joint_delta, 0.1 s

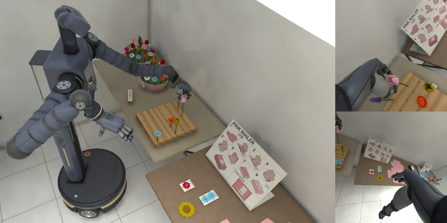R joints 93 107 -50 120 -79 91 -163, 329 -461 496, 0 0 -100, 100 0 0, 96, tips 15 -12 123, 21 106 124, 4 106 125, -13 107 122, -28 104 102. L joints 51 9 -40 84 13 -91 42, 655 68 242, 2 -1 -100, -100 -9 -2, 15, tips 15 -25 124, 15 -66 125, 7 -44 65, -9 -41 58, -21 -41 52. Torso joints 819. Base. Camera 486 -1147 1321, 4 71 -70, 100 0 7

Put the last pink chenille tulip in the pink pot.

Rt500500500 L500570514593554448499485t500490497i501511497m500499499r499500499l500500500 B500500500
